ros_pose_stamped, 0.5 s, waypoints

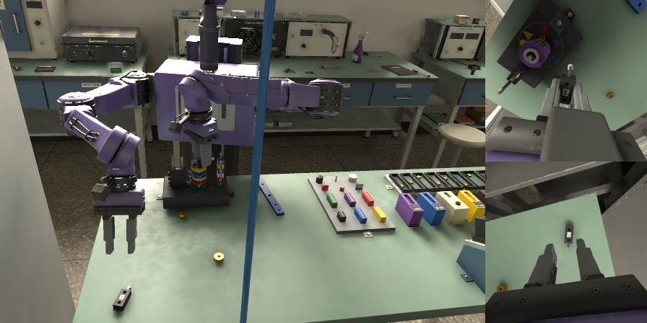R 699 -98 134, 43 6 -90, 14 -99 0, 33. L 381 28 175, 0 7 -100, 69 72 5, 21. Base. Camera 1267 162 698, -86 -2 -51, -6 100 5
right_pose: {position: {x: 0.6989, y: -0.0983, z: 0.1343}, orientation: {x: -0.973, y: -0.069, z: -0.220, w: 0.014}}
right_gripper: {position: 0.0332}
left_pose: {position: {x: 0.3812, y: 0.0283, z: 0.1751}, orientation: {x: -0.372, y: -0.928, z: -0.031, w: 0.012}}
left_gripper: {position: 0.0212}
base: {forward: 0.0000, left: 0.0000, turn_left: 0.000}

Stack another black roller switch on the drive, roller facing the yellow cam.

right_pose: {position: {x: 0.7370, y: -0.1008, z: 0.0414}, orientation: {x: -0.964, y: 0.051, z: -0.259, w: -0.016}}
left_pose: {position: {x: 0.3282, y: -0.0535, z: 0.1817}, orientation: {x: -0.630, y: -0.776, z: -0.039, w: 0.006}}
left_gripper: {position: 0.0002}
